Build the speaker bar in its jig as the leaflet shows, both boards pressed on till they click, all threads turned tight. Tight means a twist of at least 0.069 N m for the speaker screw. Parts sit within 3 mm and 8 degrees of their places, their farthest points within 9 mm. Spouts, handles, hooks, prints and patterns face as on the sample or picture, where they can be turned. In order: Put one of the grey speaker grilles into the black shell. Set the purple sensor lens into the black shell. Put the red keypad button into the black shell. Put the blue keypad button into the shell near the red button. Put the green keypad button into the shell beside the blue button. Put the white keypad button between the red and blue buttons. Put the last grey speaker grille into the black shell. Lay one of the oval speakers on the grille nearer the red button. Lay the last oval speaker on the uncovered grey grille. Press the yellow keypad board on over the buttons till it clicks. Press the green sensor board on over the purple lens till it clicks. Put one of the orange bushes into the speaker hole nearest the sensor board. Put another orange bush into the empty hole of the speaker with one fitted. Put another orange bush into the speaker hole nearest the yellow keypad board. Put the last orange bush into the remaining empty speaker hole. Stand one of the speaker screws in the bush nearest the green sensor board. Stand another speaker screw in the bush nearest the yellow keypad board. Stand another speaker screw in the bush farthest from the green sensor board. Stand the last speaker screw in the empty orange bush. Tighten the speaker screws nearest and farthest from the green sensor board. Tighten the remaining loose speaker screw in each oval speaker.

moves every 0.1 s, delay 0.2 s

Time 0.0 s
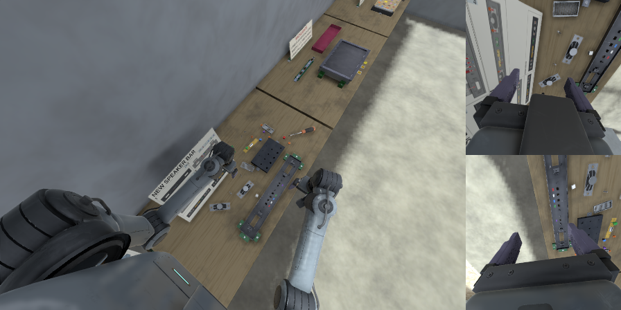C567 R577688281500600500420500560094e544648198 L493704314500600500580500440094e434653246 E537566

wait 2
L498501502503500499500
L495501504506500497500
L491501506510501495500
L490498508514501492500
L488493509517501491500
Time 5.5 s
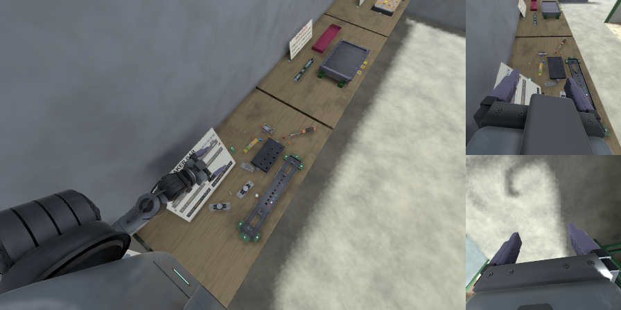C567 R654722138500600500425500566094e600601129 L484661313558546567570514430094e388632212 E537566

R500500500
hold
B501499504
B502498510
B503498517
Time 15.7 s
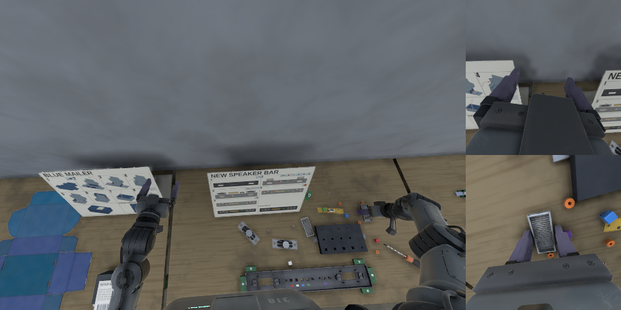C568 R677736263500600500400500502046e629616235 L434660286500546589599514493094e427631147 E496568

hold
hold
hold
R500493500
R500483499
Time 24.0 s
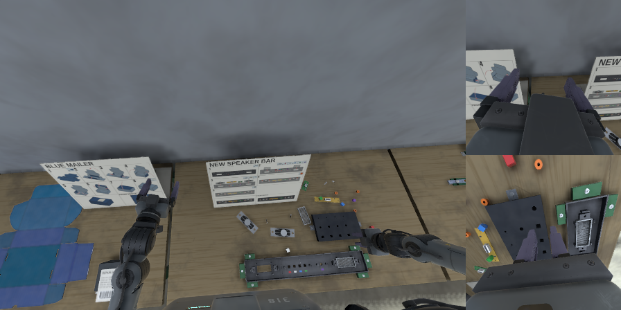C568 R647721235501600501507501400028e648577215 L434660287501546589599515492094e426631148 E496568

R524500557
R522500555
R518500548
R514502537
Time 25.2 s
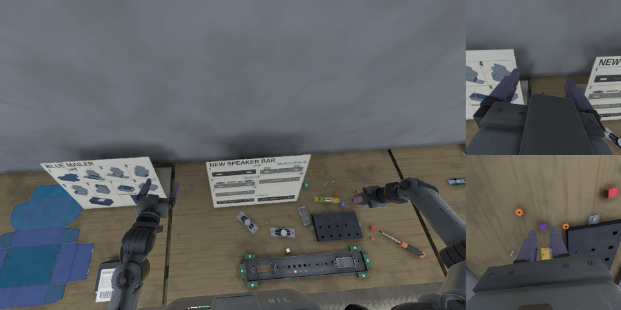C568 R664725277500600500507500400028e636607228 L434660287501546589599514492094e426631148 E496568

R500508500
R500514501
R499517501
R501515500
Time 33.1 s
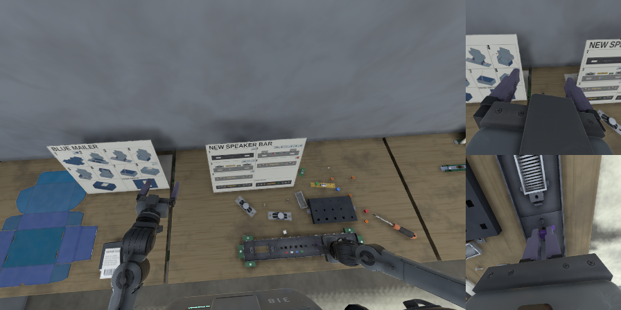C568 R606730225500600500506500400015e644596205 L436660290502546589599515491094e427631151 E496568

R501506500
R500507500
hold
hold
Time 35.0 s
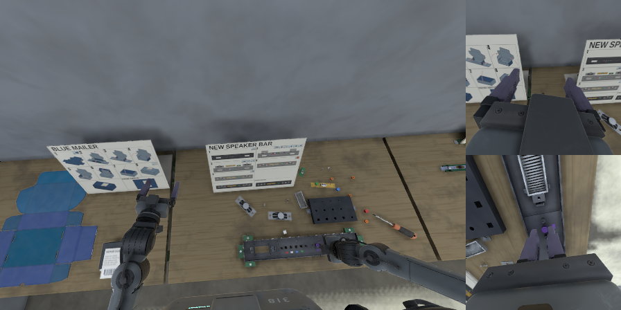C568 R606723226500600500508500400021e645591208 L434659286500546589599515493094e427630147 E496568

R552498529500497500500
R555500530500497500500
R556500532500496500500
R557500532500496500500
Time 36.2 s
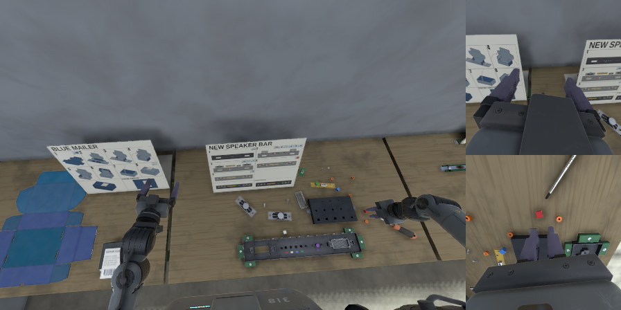C568 R675720262499600500521500402021e645595219 L436660290501546589599515491094e427631151 E496568

R503514500
hold
hold
R501499500500500499500
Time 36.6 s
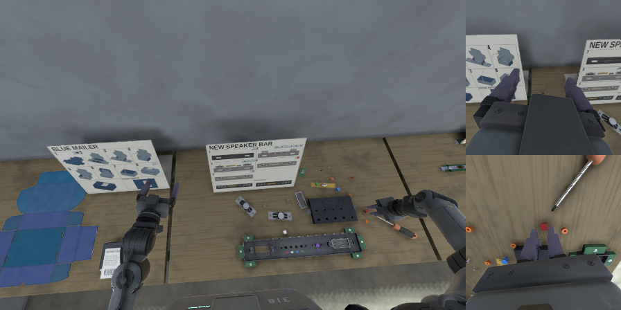C568 R676725265499600500523500403021e638605227 L433659286500546589599515493094e427630147 E496568

hold
hold
R500507500
R499515499
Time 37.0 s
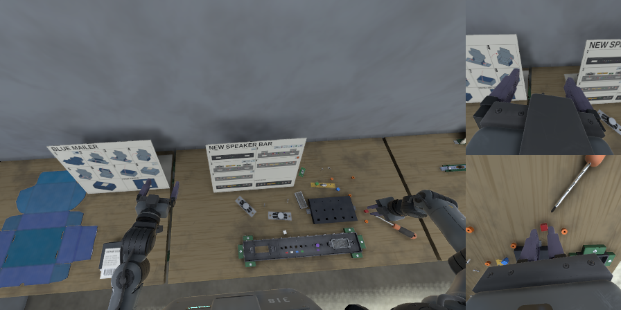C568 R679725265500600500521500402021e639605226 L436660290502546589599515491094e427631151 E496568

R498518499
R499515500
R500511500
R500508500
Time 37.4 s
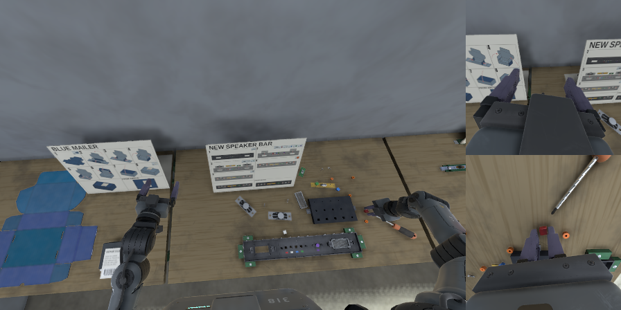C568 R676730265500600500523500403021e634609230 L433659286500546589599515493094e427630147 E496568

R500505500
hold
hold
R501500500500500500490
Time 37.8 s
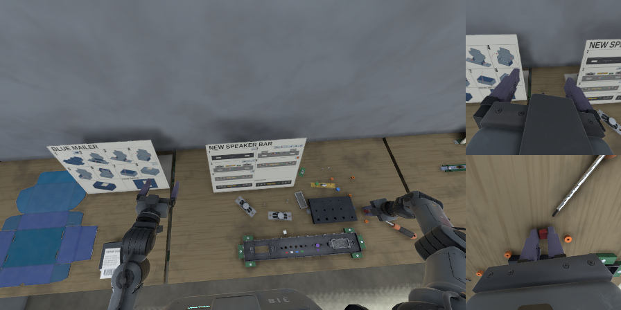C568 R678734264500600500521500402021e632614234 L436660290501546589599515491094e427631151 E496568

hold
R499500500
hold
hold
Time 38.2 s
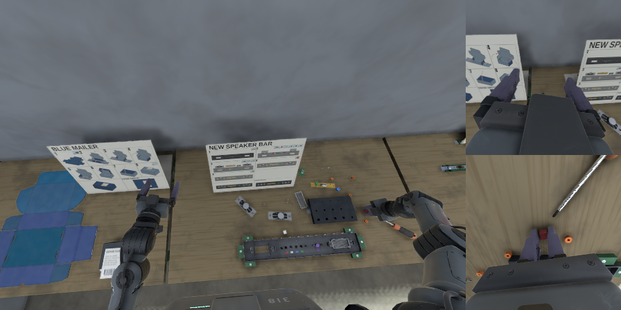C568 R678734265500600500521500402021e631615235 L436660290501546589599515491094e427631151 E496568

hold
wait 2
R500492500
R500482500
R501469498
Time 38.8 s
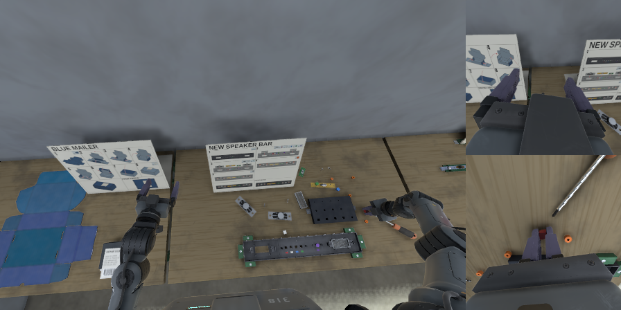C568 R678734264500600500521500402015e632614234 L436660290502546589599515491094e427631151 E496568

R496463497
R483470494500501500500
R467482489
R453493483500501501500
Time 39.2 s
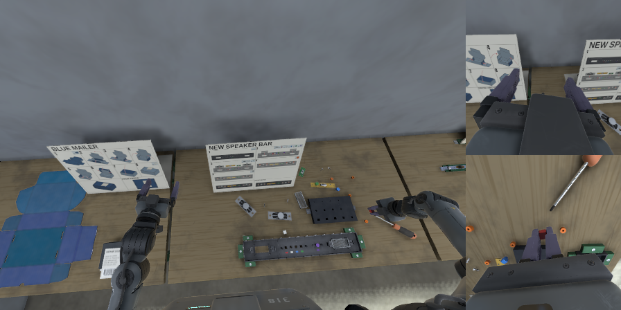C568 R678722264500600500521500402015e642601223 L436660290502546589599514491094e427631151 E496568

R445499480500502501500
R442501479500503501500
R442500478
R443500478500502501500
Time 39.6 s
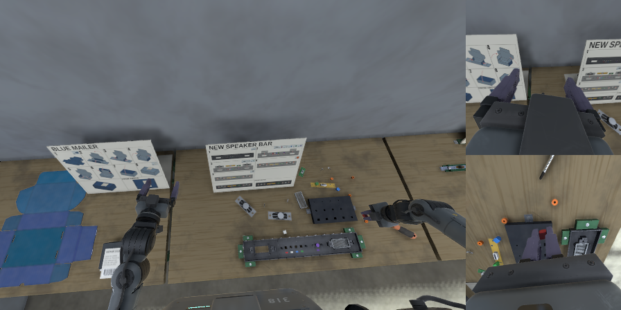C568 R658717258501600500521500402015e646585216 L434659286500546589599514493094e427630147 E496568

R443500478500503501500
R443500478
R443500478500502500500
R443501478500503500500
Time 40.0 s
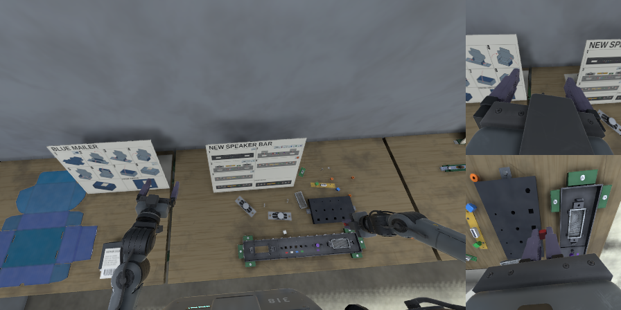C568 R634717248500600500515500401015e648581216 L436660290501546589599515491094e427631151 E496568

R444501479
R444500478500502501500
R444500478500502501500
R444500478500502500500
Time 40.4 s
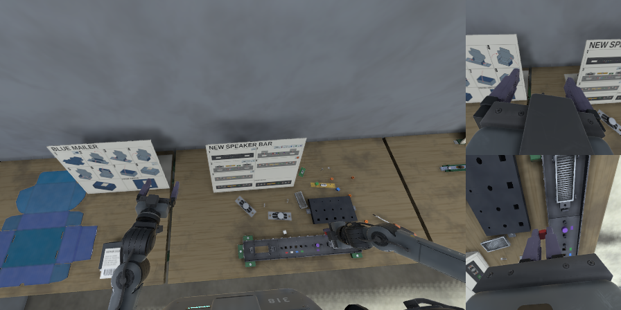C568 R609718239500600500512500401015e647587212 L436660290501546589599515491094e427631151 E496568

R444500479500502500500
R446500480500502500500
R451502481500502500500
R464510486500502500500
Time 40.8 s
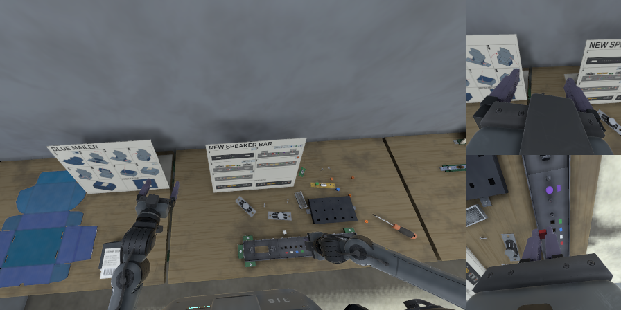C568 R583717228500600500510500401015e642599204 L434659286500546589599515493094e427630147 E496568

R477519491
R490524496
R498522499
R501513500
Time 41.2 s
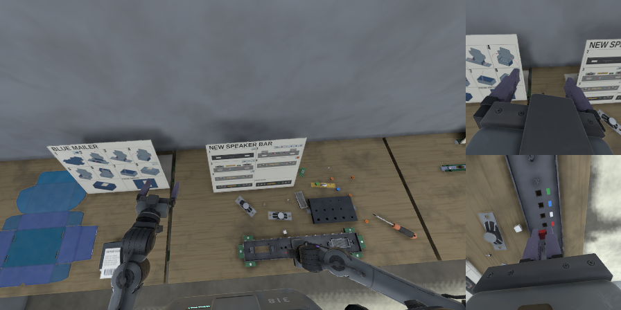C568 R566721222500600500508500400015e634612197 L434659286500546589599515493094e427630147 E496568

R500504500
hold
hold
R500503500
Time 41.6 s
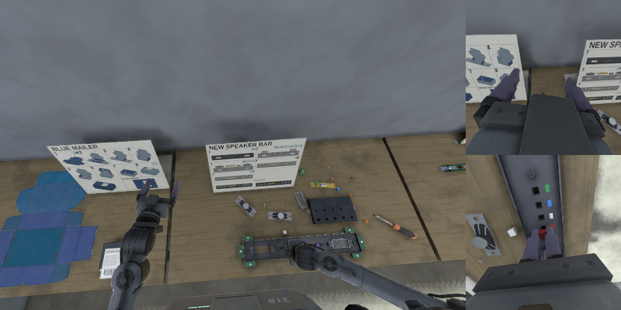C568 R567728223500600500506500400015e632617196 L436660290501546589599514491094e427631151 E496568

R500507500
R500508500
R500507500
R500506500
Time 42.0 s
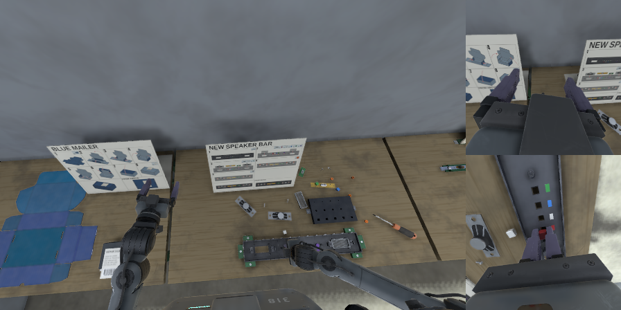C568 R567730223500600500506500400015e631617196 L436660290502546589599515491094e427631151 E496568

R500505500
R499506500
R500507500
hold
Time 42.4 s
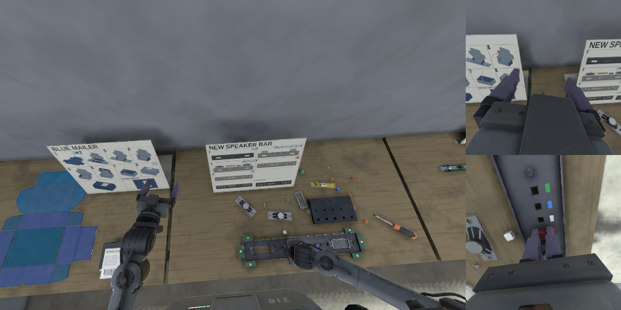C568 R567732223500600500506500400015e630619196 L436660290502546589599515491094e427631151 E496568

hold
R500500500
hold
R500500500500500500510
R500500500500500500506
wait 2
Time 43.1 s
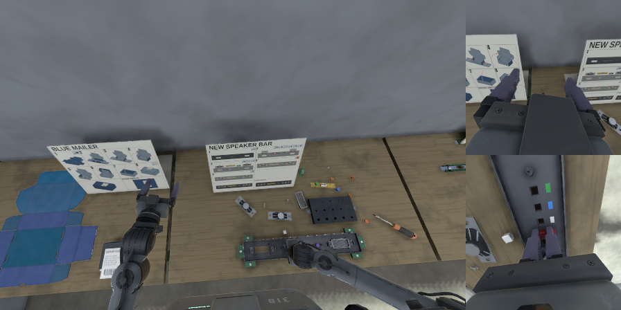C568 R567734223500600500506500400015e629620196 L436660290502546589599514491094e427631151 E496568

hold
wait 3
R500491500
R500480501
R505471504
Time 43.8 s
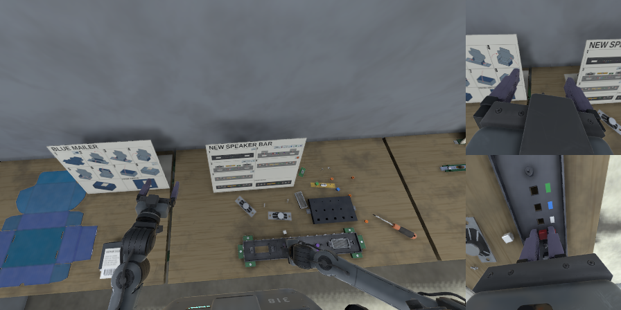C568 R567734223500600500506500400021e629620196 L436660290502546589599515491094e427631151 E496568

R510467509500498500508
R523476520500495500500
R534490531500492500500
R542497538500490500500
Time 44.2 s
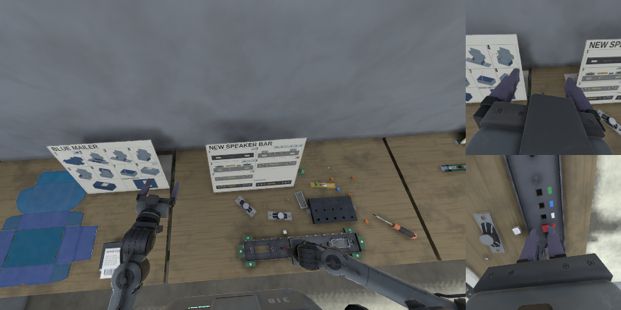C568 R568722224500600500509500400021e634612198 L434659286500546589599514493094e427630147 E496568

R546499541500490500500
R548500542499489500500
R548500542499489500500
R547500542500489500500
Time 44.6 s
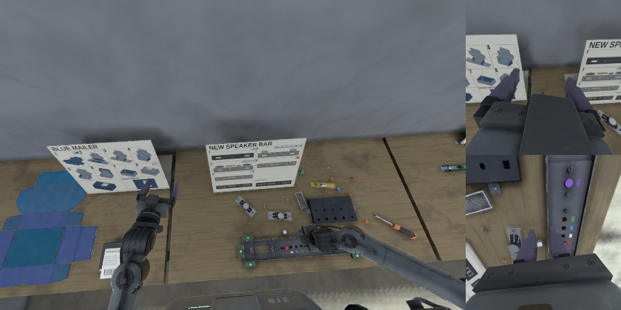C568 R586720240500600501521501402029e641604207 L436660290502546589599514491094e427631151 E496568

R547500542500489500500
R547500542500489499500
R547500542500489499500
R547500542500489500500
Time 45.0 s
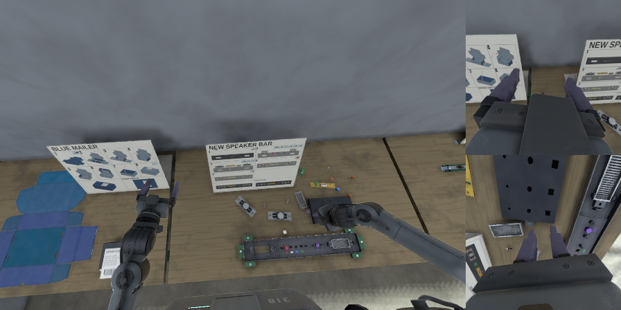C568 R608720258499600500537500407029e643600214 L436660290502546589599514491094e427631151 E496568

R548500542500489500500
R547500542500490500500
R545500540501490500500
R539500534501491499500
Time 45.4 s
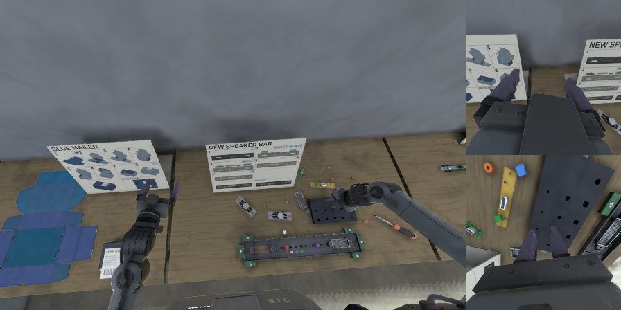C568 R627719277500600500554500416029e640602221 L434659286500546589599515493094e427630147 E496568

R531503527500493499500
R518512516500496499500
R507518506500498499500
R502514499
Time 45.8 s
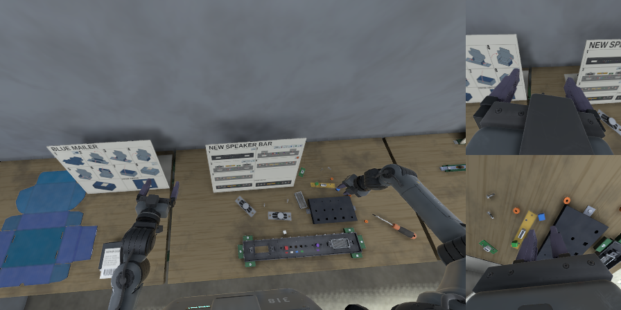C568 R646720292499600500563500422029e636608232 L436660290501546589599514491094e427631151 E496568

hold
hold
hold
R500508500500501500500
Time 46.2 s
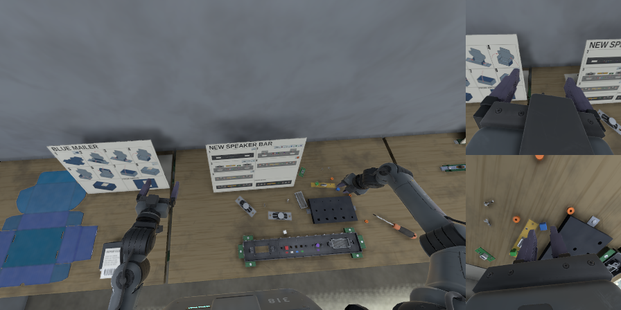C568 R646724293500600500566500425029e632611236 L434659286500546589599515493094e427630147 E496568

R501515501500502500500
R500517501500502500500
R500515501
R500512500500501500500
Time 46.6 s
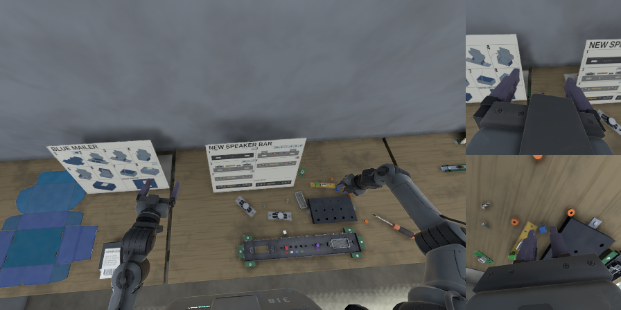C568 R646728293500600500565500424029e629613237 L434659286500546589599515493094e427630147 E496568

R500508500
R501504500
hold
hold
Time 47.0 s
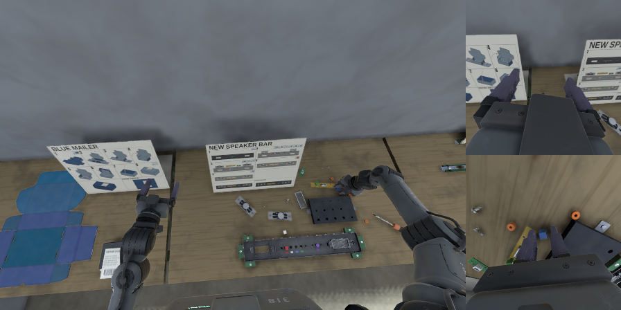C568 R648734293500600500562500422029e627617240 L436660290501546589599515491094e427631151 E496568

R499500500500500500482
hold
hold
hold
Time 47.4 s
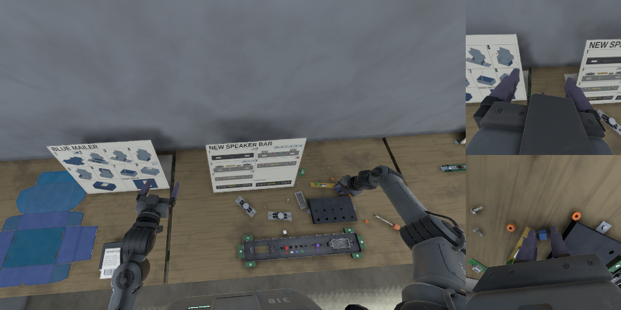C568 R648734293500600500562500422029e627617241 L436660290502546589599514491094e427631151 E496568

hold
hold
hold
hold
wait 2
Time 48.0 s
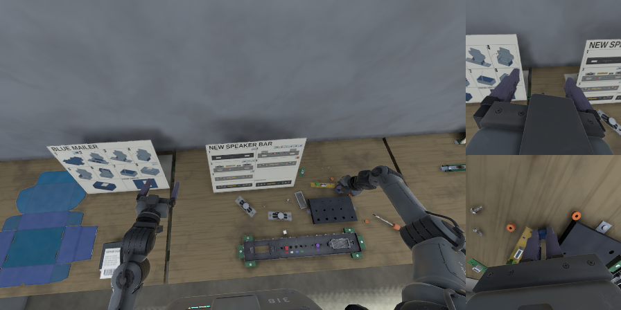C568 R648734293500600500562500422015e627617241 L436660290502546589599515491094e427631151 E496568

R500500500500500500496
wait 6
R500491500
R500480500
R500468498
R495463494500501500500
R485471484500504500500
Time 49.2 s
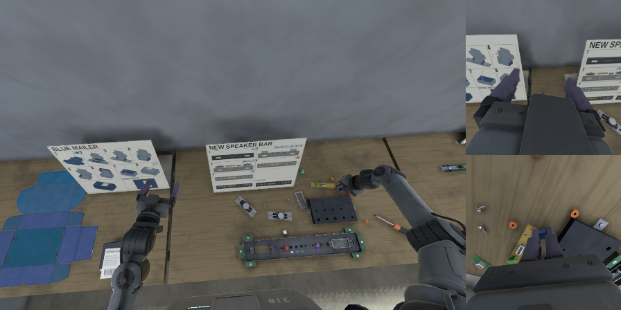C568 R648730293500600500562500422015e630615238 L436660290502546589599515491094e427631151 E496568

R474484472500507501500
R463495462500509501500
R458499457500511501500
R456500455500511501500
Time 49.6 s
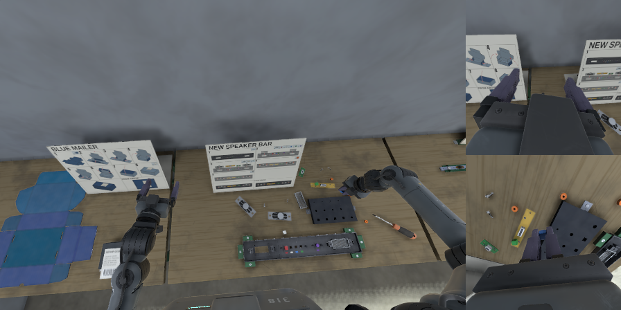C568 R642718287501600500557500418015e639604227 L436660290502546589599514491094e427631151 E496568

R456500455500511500500
R456501455500512500500
R455501455500512501500
R456500455500511501500
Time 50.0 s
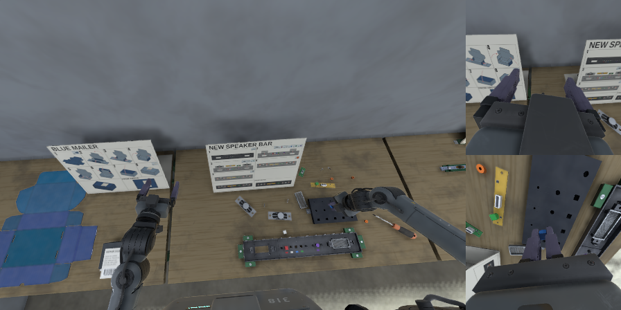C568 R623717268501600500543500410015e644596217 L436660290502546589599514491094e427631151 E496568

R457500455500511500500e499503485
R457500455500511500500
R456501455500511501500
R458500456500511501500
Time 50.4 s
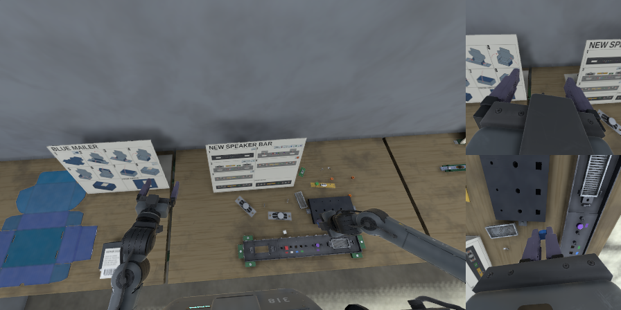C568 R603717248501600500526500404015e645595211 L436660290502546589599514491094e427631151 E496568

R461502459500510500500
R470510469500507500500
R480518480500505500500
R491523491
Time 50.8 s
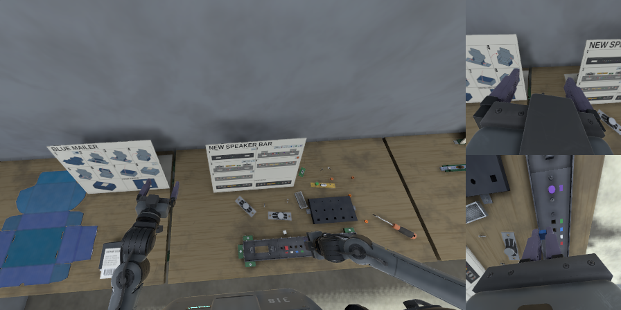C568 R585718229500600500510500401015e642600203 L436660290502546589599514491094e427631151 E496568

R498523498
R500514500
R500504501
hold
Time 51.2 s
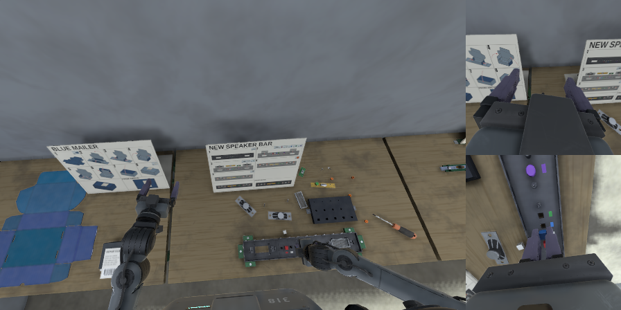C568 R579727224500600500506500400015e637609197 L436660290501546589599515491094e427631151 E496568

hold
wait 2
R501504500
R501507500
R500508500
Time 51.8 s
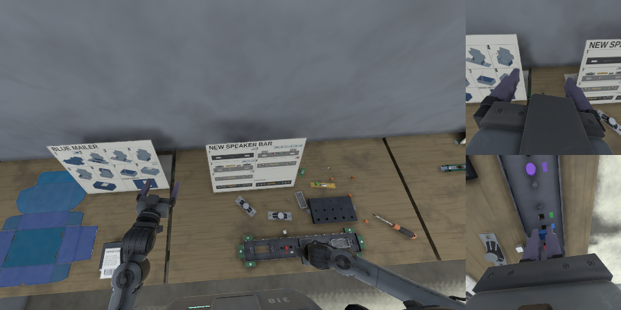C568 R579728224500600500506500400015e637609197 L436660290502546589599514491094e427631151 E496568

R500507500
R500506500
R499505500
R500506500
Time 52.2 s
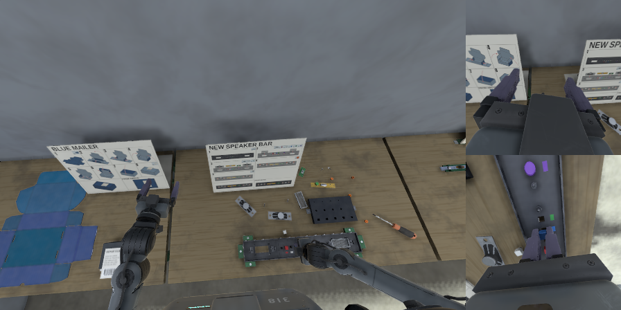C568 R579731224500600500506500400015e636611196 L436660290502546589599515491094e427631151 E496568

R500507500
hold
hold
hold
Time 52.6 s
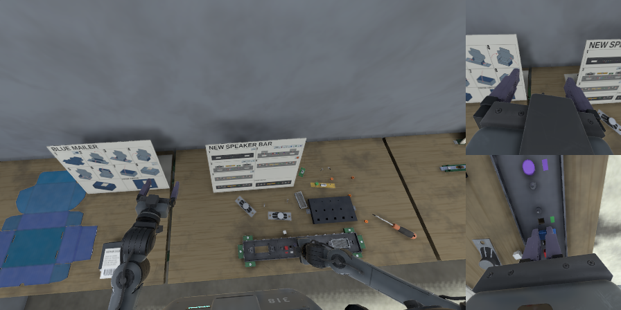C568 R579734224500600500506500400015e634613196 L436660290502546589599515491094e427631151 E496568

R500500500499500500510
R500500500499500500506
hold
hold
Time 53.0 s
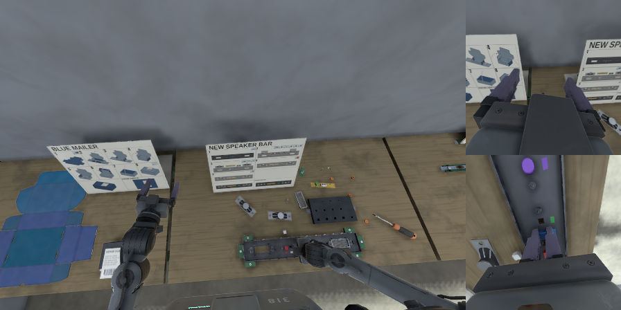C568 R579734224500600500506500400015e634613196 L436660290502546589599514491094e427631151 E496568

hold
hold
hold
hold
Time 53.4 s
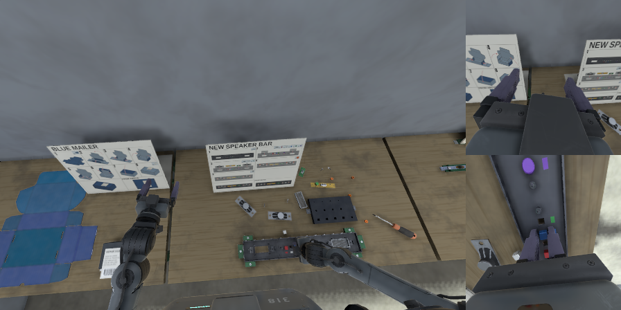C568 R579734224500600500506500400021e634613196 L436660290502546589599515491094e427631151 E496568

R500492500
R500482500
R503472504
R506467510500499500504
R512475523500496500500
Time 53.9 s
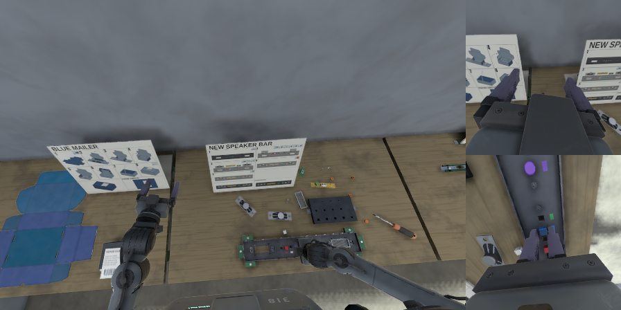C568 R579729224500600500506500400021e636611197 L436660290502546589599514491094e427631151 E496568

R518488536500494500500
R523497547500493500500
R526500552500492500500
R527500554500491500500
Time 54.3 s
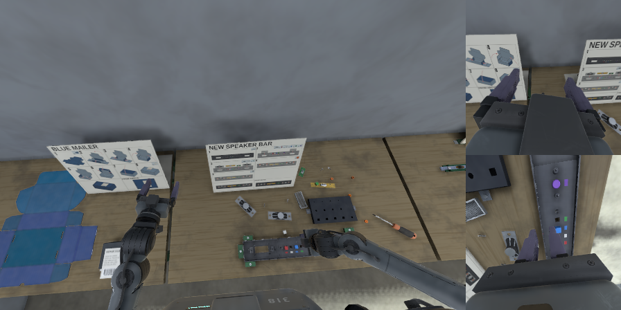C568 R586720236500600500512500401025e641604203 L436660290502546589599515491094e427631151 E496568

R527500555500491500500
R527500554500492500500
R527500554500492500500
R527500554500492500500
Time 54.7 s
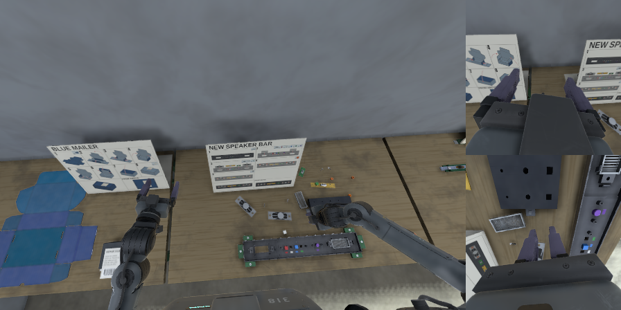C568 R596720256500600500524500403025e640606212 L436660290501546589599515491094e427631151 E496568

R527500554500492500500
R527500553500491500500
R526500552500492500500
R522500544500493499500
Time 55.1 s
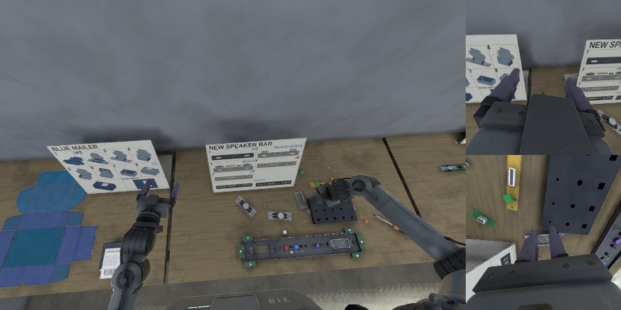C568 R609720280500600500536500407025e636612222 L436660290501546589599515491094e427631151 E496568

R517502533500495499500
R510510518500497500500
R504517507
R501513501501500499500
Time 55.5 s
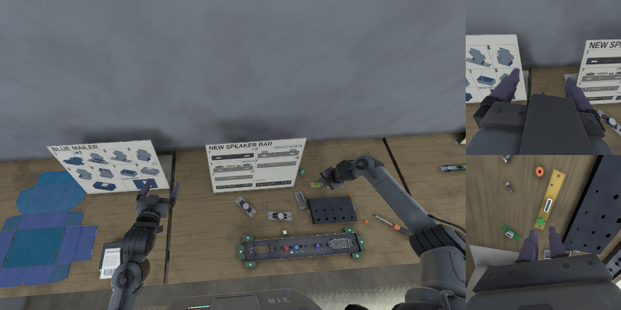C568 R619721300499600499546500411025e630616235 L436660290501546589599515491094e427631151 E496568

R500504500
hold
R500500500500500500500
hold
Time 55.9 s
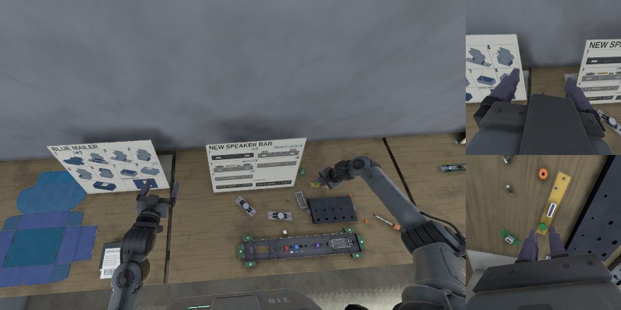C568 R620725301500600500546500411025e627618237 L436660290501546589599515491094e427631151 E496568

R500501500500500500504
R500504500
R499508500
R499514500
R500516500
